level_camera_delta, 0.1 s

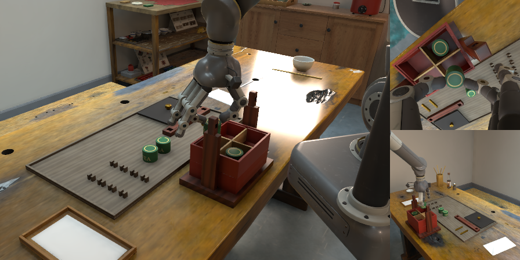R 59 399 803, -4 100 0, -95 -4 -32, 34, tips 0 -30 158, 30 95 177, 0 27 160, -30 97 176. Base. Camera 567, 2 47 88, 100 -4 0

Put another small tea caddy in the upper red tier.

R504506493499497499485t500508497i500500500m500487495r500500500 B500500500
